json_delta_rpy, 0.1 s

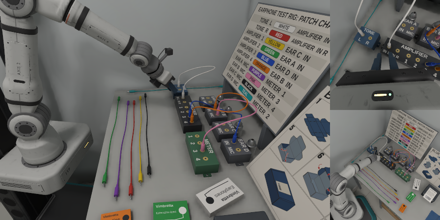R 546 257 891, 44 43 -79, 71 -71 1, 20. Camera 640 -533 1281, -14 84 -53, 99 15 -1

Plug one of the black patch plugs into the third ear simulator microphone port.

{"arm": {"position": {"x": -5.0, "y": 1.7, "z": 3.2}, "rotation": {"roll": -2.4, "pitch": 2.5, "yaw": -1.2}}}
